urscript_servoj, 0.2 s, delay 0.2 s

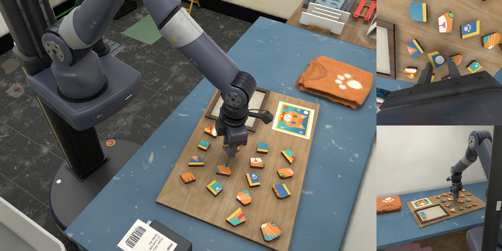R joints -16 52 76 0 52 -37, 559 140 64, 0 0 -100, 80 -61 0, 37. Torso joints 536. Base. Camera 844 -360 798, -44 49 -75, 75 67 0
servoj([-0.2748, 0.9107, 1.3190, -0.0046, 0.9086, -0.6429])
rq_move(169)
set_torso([0.536])
set_base([0.000, 0.000, 0.0000])

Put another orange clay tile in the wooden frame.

servoj([-0.4691, 0.9199, 1.2984, -0.0010, 0.9179, -0.2364])
rq_move(177)
set_base([0.000, 0.000, 0.0001])
